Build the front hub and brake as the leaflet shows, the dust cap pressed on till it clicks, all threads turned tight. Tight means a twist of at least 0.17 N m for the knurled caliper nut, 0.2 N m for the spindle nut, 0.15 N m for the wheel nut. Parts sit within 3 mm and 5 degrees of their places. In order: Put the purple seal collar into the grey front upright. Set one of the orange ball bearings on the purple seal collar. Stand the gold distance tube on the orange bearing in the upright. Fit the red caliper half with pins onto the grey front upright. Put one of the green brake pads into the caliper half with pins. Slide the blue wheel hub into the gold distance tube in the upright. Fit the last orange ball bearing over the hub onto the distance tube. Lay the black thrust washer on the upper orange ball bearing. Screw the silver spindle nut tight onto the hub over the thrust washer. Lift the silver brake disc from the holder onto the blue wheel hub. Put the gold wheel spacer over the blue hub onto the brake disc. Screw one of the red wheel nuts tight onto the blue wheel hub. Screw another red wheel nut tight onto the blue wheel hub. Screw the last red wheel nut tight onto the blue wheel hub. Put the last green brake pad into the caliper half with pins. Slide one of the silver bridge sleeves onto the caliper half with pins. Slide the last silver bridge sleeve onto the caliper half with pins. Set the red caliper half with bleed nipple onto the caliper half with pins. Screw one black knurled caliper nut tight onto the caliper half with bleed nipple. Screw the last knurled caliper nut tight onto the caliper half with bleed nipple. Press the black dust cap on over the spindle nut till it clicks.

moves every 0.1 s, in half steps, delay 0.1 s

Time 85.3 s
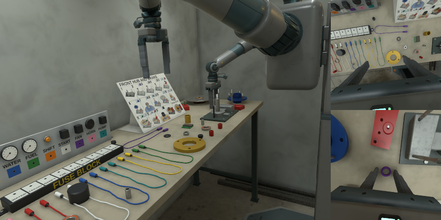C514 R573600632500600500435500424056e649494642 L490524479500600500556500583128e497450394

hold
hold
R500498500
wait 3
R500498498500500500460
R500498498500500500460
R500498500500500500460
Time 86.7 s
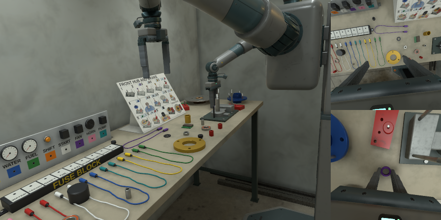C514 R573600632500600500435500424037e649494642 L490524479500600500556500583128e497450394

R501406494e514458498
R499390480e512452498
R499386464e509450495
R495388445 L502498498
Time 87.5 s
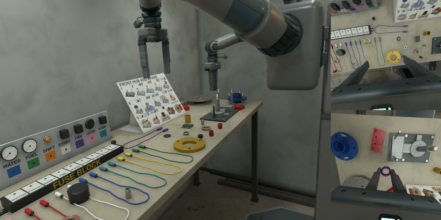C514 R572566620500600500435500424037e652479641 L490524479500600500556500583128e497450394

R489480382e435472492
R488500375
R488506375
R489508380
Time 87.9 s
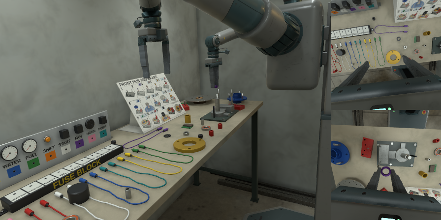C514 R570561600500600501435501424037e642474640 L490524479500600500556500583128e497450394

R490510390e410490480
R493512414
R496514439
R500510466
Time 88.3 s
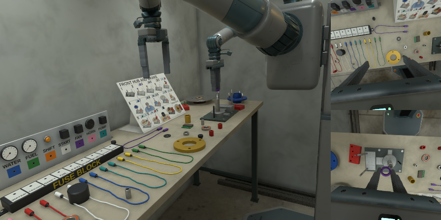C514 R568563581500600501435501424037e627472636 L490524479500600500556500583128e497450394

hold
hold
hold
hold
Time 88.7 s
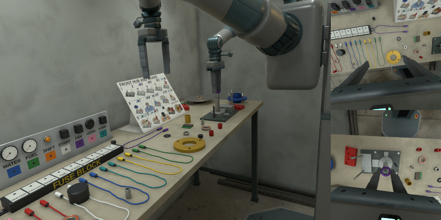C514 R567564576500600500435500424037e623472636 L490524479500600500556500583128e497450394

hold
hold
R502500500
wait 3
R502508500
R504518502
R504528502
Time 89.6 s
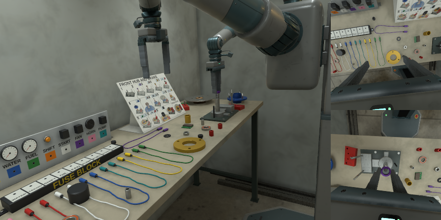C514 R567565577500600500435500424037e623473636 L490524479500600500556500583128e497450394

R504534501
R502546498
R502558498
R500566500e480538499
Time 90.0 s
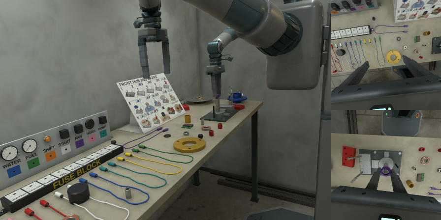C514 R568571577500600500435500424037e622477636 L490524479500600500556500583128e497450394

R502568500
R502566500
R502564500
R502554500
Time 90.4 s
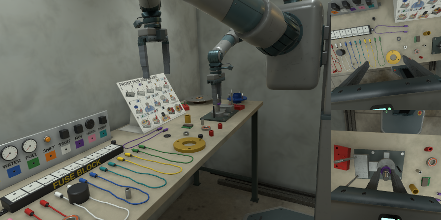C514 R567581577500600500435500424037e619484636 L490524479500600500556500583128e497450394

R502540500
R502522500
hold
hold
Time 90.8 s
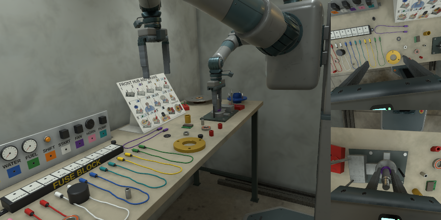C514 R567591577500600500435500424037e618490636 L490524479500600500556500583128e497450394

hold
R502500498500500500511
hold
hold
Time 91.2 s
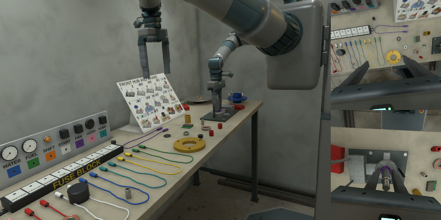C514 R567591577500600500435500424041e618490636 L490524479500600500556500583128e497450394

hold
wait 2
R502480500500500500517
R502458500
R502428500e512450500
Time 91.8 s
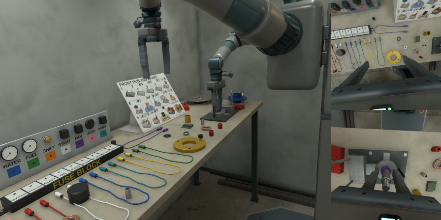C514 R567591577500600500435500424064e618490636 L490524479500600500556500583128e497450394

R502406498e513436496
R500388498e521426497
R499384494e513428490
R488404470e484438482
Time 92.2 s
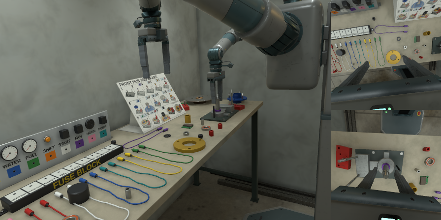C514 R567576577500600500435500424065e621479636 L490524479500600500556500583128e497450394

R473436442
R458480416
R450514403
R449538397500500500500e370518441
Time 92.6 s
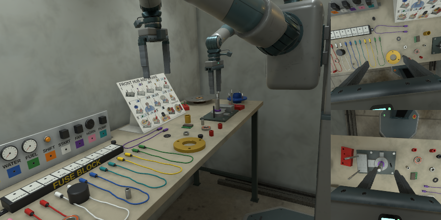C514 R563563569500600500435500424065e614470632 L490524479500600500556500583128e497450394

R451548397e373524434
R452554399
R454558401
R454558403
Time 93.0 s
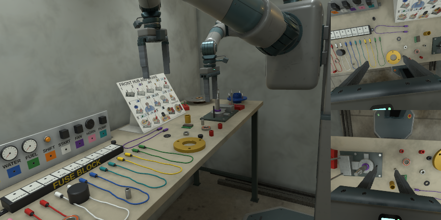C514 R554571551501600501435501424065e591474620 L490524479500600500556500583128e497450394

R454560405
R456562414
R463564425e430552431
R476558449 L504498501
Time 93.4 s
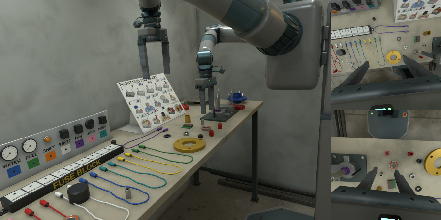C514 R545582534501600501435501424065e574484607 L490524479500600500556500583128e497450394

R489548472
R497530492
hold
hold
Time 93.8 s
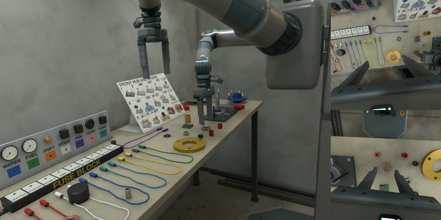C514 R542591527500600500435501424065e567490600 L490524479500600500556500583128e497450394

hold
hold
R502514498
R502532500
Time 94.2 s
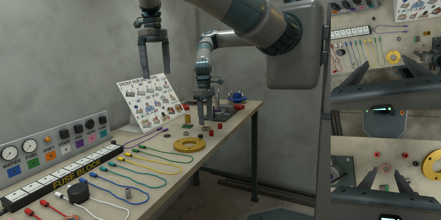C514 R542592527500600500435500424065e567491600 L490524479500600500556500583128e497450394

R504544501
R502544500
R502528500
hold
